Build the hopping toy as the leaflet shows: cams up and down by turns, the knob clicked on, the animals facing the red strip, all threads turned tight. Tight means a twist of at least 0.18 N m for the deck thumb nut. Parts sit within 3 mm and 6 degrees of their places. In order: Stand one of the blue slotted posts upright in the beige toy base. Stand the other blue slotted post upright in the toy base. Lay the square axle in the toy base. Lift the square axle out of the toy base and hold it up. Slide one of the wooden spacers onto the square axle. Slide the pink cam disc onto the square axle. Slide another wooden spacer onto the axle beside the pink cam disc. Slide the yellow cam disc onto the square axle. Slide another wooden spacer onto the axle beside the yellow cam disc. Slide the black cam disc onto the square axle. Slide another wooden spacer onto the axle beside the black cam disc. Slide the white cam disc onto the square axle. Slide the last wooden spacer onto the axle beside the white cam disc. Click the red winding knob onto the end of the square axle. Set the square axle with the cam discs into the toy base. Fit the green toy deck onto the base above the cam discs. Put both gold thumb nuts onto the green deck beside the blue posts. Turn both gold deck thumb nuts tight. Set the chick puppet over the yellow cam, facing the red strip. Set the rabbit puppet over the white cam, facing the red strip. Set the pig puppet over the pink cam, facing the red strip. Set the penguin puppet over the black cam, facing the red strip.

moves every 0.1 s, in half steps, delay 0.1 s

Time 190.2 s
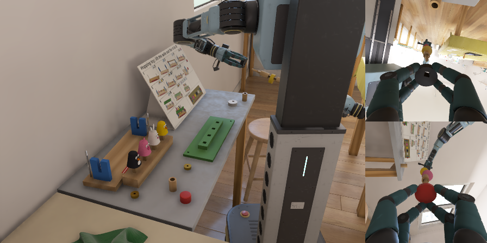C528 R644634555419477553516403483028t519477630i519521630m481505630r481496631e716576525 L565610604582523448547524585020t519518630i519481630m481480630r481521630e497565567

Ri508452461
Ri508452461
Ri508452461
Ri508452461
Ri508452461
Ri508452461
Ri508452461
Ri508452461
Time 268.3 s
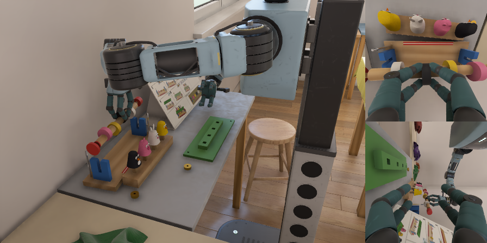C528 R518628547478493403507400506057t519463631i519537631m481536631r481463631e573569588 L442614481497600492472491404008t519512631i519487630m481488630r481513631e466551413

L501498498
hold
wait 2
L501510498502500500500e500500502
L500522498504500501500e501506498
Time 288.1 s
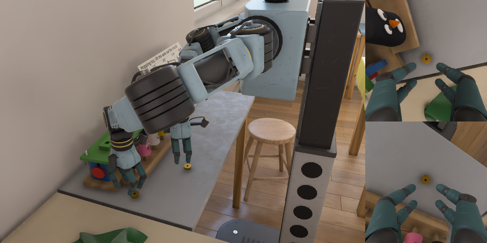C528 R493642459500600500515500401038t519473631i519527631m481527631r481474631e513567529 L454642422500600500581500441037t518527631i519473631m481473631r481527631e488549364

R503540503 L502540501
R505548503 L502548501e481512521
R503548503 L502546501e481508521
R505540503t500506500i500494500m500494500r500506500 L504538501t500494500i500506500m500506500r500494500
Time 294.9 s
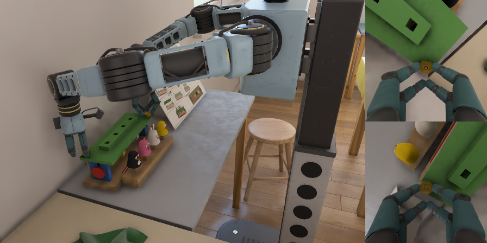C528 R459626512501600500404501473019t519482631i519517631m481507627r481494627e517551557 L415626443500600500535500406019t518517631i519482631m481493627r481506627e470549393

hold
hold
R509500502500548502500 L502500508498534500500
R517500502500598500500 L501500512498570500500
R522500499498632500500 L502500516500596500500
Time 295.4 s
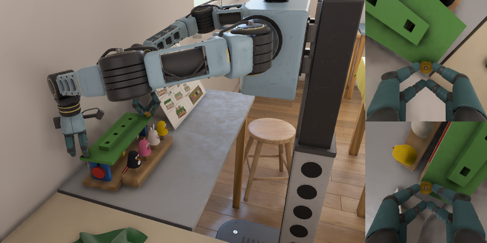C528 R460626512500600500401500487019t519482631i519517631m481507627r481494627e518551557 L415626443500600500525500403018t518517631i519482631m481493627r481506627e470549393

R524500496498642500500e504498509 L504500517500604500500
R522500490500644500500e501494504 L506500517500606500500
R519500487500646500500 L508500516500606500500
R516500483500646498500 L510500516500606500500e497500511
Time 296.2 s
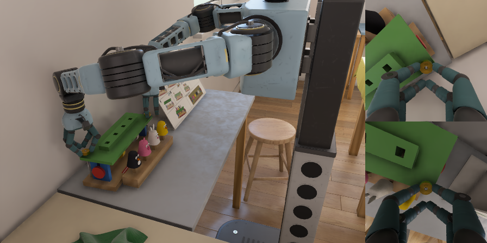C528 R465626507500600500502500600019t518482631i519517631m481507627r481494627e518550559 L417626448500600500415500447018t518518631i519483630m481493627r481506627e469549396

R493500481500638498500t500508497i500488496r500503498 L518500506500600500500t500492497i500512496m500503499r500497499
R495500487500598498500t500503499i500496499m500499500r500501500 L514500505500570500500t500497499i500504499m500501500r500499500
Rt500499500i500501500m500501500r500499500 Lt500501500i500499500m500499500r500501500
Rt500497500i500503500m500503500r500497500 Lt500503500i500497500m500497500r500503500
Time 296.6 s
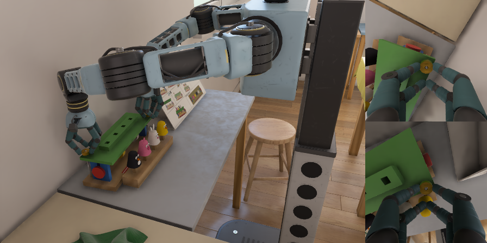C528 R464626504500600500567500574020t518482631i519518631m481507628r481494628e517551556 L419626449500600500400500497020t519518631i519482631m481493628r481506627e469549395

Rt500495500i500504500m500505500r500495500 Lt500505500i500495500m500495500r500505500
Rt500494500i500506500m500511502r500488502 Lt500506500i500493500m500490502r500512502
Rt500497500i500503500m500511503r500488503 Lt500503500i500496500m500489503r500512503
Rm500510503r500489503 Li500499500m500490503r500511503
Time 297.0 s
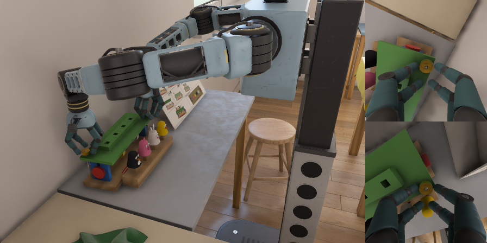C528 R464627504500600500570500572031t518476631i519523631m481515628r481486629e517551556 L419627449500600500400500499031t519524631i519477631m481486629r481514628e469549395

R502500501 L501498498t500499500
R496500507m500504501r500496501 L502498491m500496501r500504501
R489498515t500504500i500495500m500497500r500503500 L504498483t500495500i500504501m500503501r500497501
R484498518500502502500m500496500r500504500 L505498478t500495500i500504500m500504500
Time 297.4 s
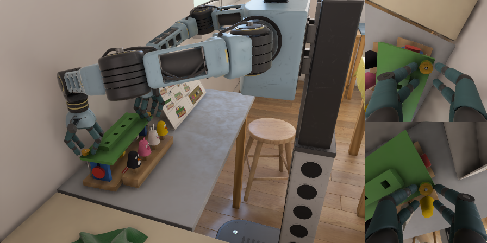C528 R463627505500600500570500572031t518476631i519524631m481522631r481478631e517551556 L419627448500600500400500499031t519524631i519477631m481478631r481522631e469549395

R486498518t500504500i500495500 L504496476t500495500i500505500
R491498513t500501500 Lt500497499i500504499m500505499r500496499
Rt500505499i500492498m500492498r500508498 L502498493t500494498i500510497m500510497r500490497
Rt500501500i500497500m500498500r500502500 Lt500499500i500501500m500499500r500500499
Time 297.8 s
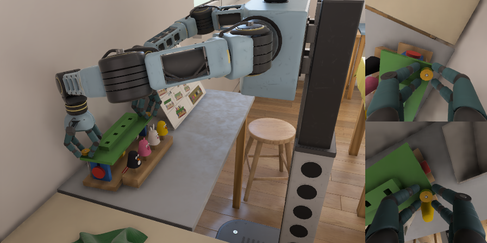C528 R461626507500600500570500571022t518480631i519518631m481518631r481482631e517551556 L420626445500600500400500499019t519518631i519482631m481483631r481517631e470549391

Rt500505499i500492498m500492498r500508498 Lt500501501m500497501r500503501
Rt500499501i500503501m500504501r500497501
R502498501500498500500t500499501i500502501m500502501r500498501 L502498500500494500500i500499500m500499500r500501500
R502498501500490500500t500503499i500495499m500496499r500504499 L502498500500458500500t500494498i500508497m500509497r500491497
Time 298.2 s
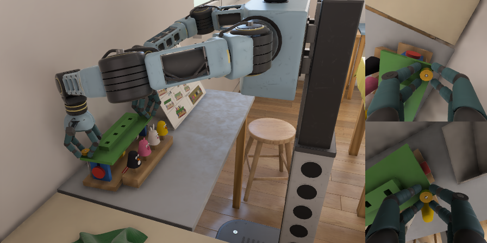C528 R461626507500600500570500571015t518483631i519514630m481514630r481486630e517551556 L420626445500600500400500498018t519517631i519483631m481483631r481518631e470549391

R502498501500482500500t500501500i500501500m500501500r500499500 L502498500500418500500t500498500i500502500m500502500r500498500
R502500501500476500500t500506498i500492497m500492497r500508497 L504498501500388500500t500493498i500510497m500510497r500490497
R502500501500476500500t500500501i500503501m500503501r500497501 L504498501500378502500t500501500i500497501m500498501r500502501e497496505
R502500501500474500500 L504498501500374500500t500502501i500497502m500497502
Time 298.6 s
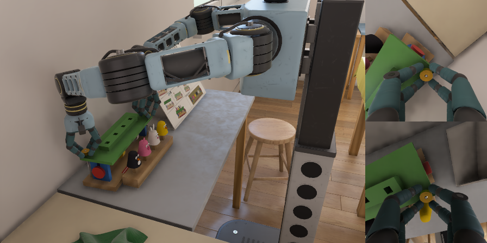C528 R460626507500600500562500578008t518486630i519511629m481511629r481489629e517551556 L420626445500600500412500452007t519512630i519489629m481489629r481511629e470549391

R504498499500474500500t500502501i500499502m500499502r500501502 L502498501500374500500t500498501i500500502m500501502r500499502
R504498499500474500500t500504500m500497501r500503501 L502498501500374500500t500497501m500503501r500498501
R502498501498474500500t500505500i500496500 L502498501500374500500t500496500i500504500m500505500r500496500
R502500501498474500500t500505500i500495500m500495500r500505500 L502498500500374500500t500495500i500504500m500505500r500495500
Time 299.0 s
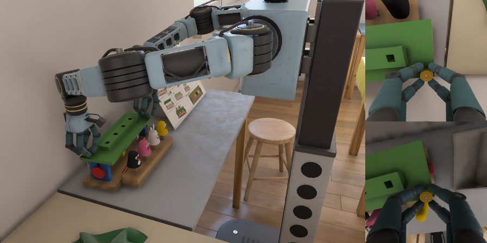C528 R461626507500600500549500587006t518488631i519511631m481512631r481489631e517551555 L420626445500600500470500404007t519511631i519488631m481489631r481511631e470549391

Rt500505500i500495500m500495500r500505500 L502498500500388500500t500495500i500504500m500505500
R502500501500528500500t500505500i500495500m500495500r500505500 L504498501500462500500t500495500i500504500m500505500r500501500
R502498501500576500500t500501499i500498499m500498499r500502499 L504498501500544500500i500504500
R502498501500612500500t500510495i500484492m500484492r500515492 L504498501500604500500t500495498i500508497m500509496r500491497e499494504
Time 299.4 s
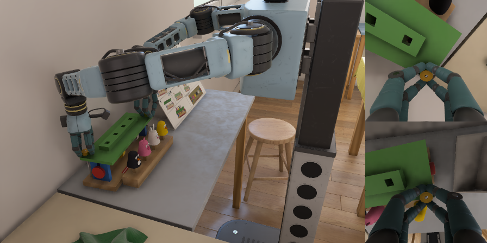C528 R460627507500600500550500586000t518493631i519507632m481508631r481493631e517551556 L420626445500600500518500402000t519506631i519492631m481494632r481509631e470549391

R502498501500626500500t500523485i500466475m500466476r500533476 L502498501500626500500t500484491i500524486m500524485r500474486
R502498501500630500500t500533475i500456457m500455457r500544458 L502498501500630500500t500475483i500537472m500536471r500461472
R502498501500630500500t500533474i500456454m500455454r500543456 L504498501500632500500t500468475i500544457m500543456r500455457
R502498501500630500500 L504496501500632502500t500468474i500544455m500543454r500455454
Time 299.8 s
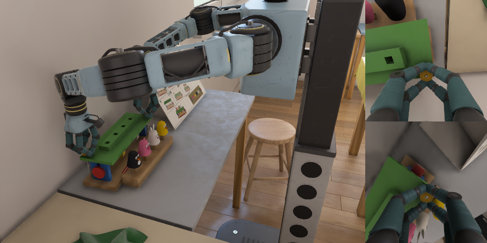C528 R460627507500600500596500529000t518495629i519504630m481506631r481497629e517551556 L419626445501600500447500415000t519503630i519494630m481497630r481506630e470548391

R502498501500630498500 L504496501500632502500m500543454
R504498501500630498500 L504496501500632500500
R504498501500630500500 L502498501500632500500
R504498501500630500500 L502498501500632500500
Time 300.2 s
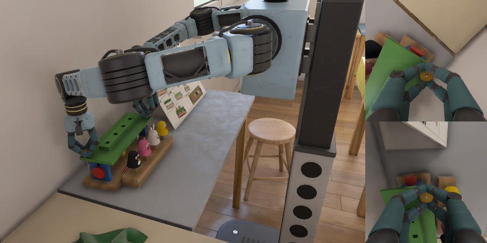C528 R460627507500600500588500452000t518495629i519504630m481506631r481497629e517552556 L420626445500600500402500479000t519503629i519494630m481497630r481506630e470549391

R502498501498630500500e500498500 L504498501500632502500
R502498500498630500500 L504496501500632502500
R502496500500630500500 L502496501500632500500e498496507
R502496500500630498500 L502498501500632500500
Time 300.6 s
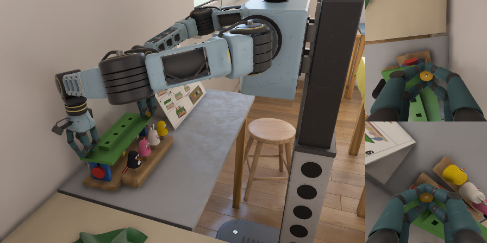C528 R461627507500600500528500404000t518495629i519504630m481506631r481497629e517552556 L420626445500600500417500556000t520503629i519494630m481497630r481506630e470549391

R502498500498622499500i500457456m500455455r500541458 L502498501500626500500t499470476i500544456m500543455r500456456
R502498500498586500500t500524484i500465470m500463470r500533472 L502498501500588502500t499478484i500536470m500535470r500464470
Rt500505496i500488492m500486491r500510493 L502496501500546502500t499497496i500513491m500511491r500487491
R502498501500514500500t500491501i500509500m500507500r500490501 Lt499511502i500493500m500490500r500507500
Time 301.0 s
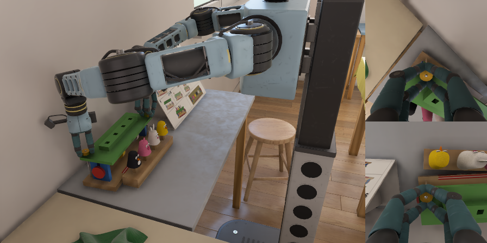C528 R461627507500600500465500406000t519495629i519504630m481506631r481497629e517553556 L420626445500600500468500595000t519503629i519494630m481497630r481506630e470549391

R502498501t500490501i500511501m500509500r500488501 Lt499511502i500490501m500488501r500509501
Rt500492502r500490502
Ri500507501
hold
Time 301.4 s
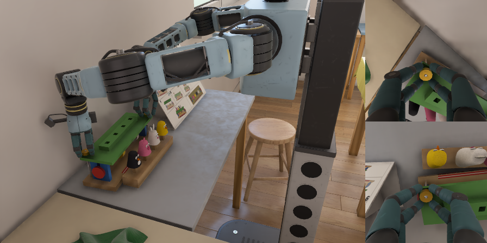C528 R461626507500600500462500408012t519485631i519514631m481514631r481486631e517553556 L420626445500600500472500596012t518514631i519486631m481486631r481514631e470549391

Ri500501500
Lr500501500
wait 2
R502498501500456500500 L504498501500456500500
R502498501500412502500 L504498501500410500500
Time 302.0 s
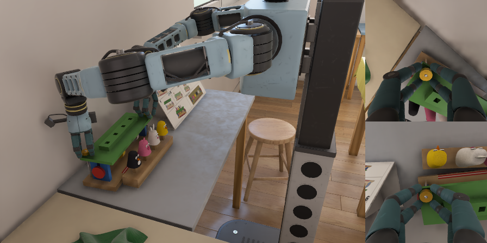C528 R461627507500600500463500407015t519484631i519516631m481515631r481485631e517553556 L419626445500600500470500596014t518515631i519485631m481485631r481515631e470549391

R502498501500382502500 L502500501500378500500
R502498501500374502500 L502500501500370500500e498496507
R502498501500372500500 L502498501500370500500
R502498501500370500500 L502498501500368500500
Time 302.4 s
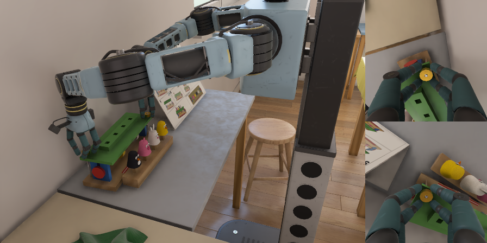C528 R460626507500600500531500405015t519484631i519516631m481515631r481485631e517552556 L420627445500600500415500553014t518515631i519485631m481485631r481515631e470549391

R504500499500370502500 L502496501500368500500
R504500499500370502500 L502498500500368500500
R502498501500370502500 L502498501500368500500
R502498501500370502500 L504498501500368500500
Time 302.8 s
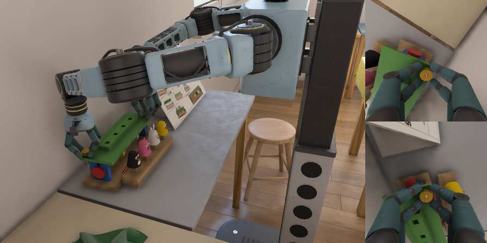C528 R461627507500600500589500455015t519484631i519516631m481515631r481485631e517552556 L419626445500600500403500477014t518515631i519485631m481485631r481515631e470549391

R502498501500370502500 L504498501500368500500e496500507
R502498501500370502500t500505500i500496500m500496500r500505500e497496497 L504498499500368500500t500496500i500505500m500505500r500495500
R502498501500370502500 L502498501500368500500
R502498501500370502500t500506500i500496501r500505500 L502498501500368500500t500495500i500505500m500505500r500495500
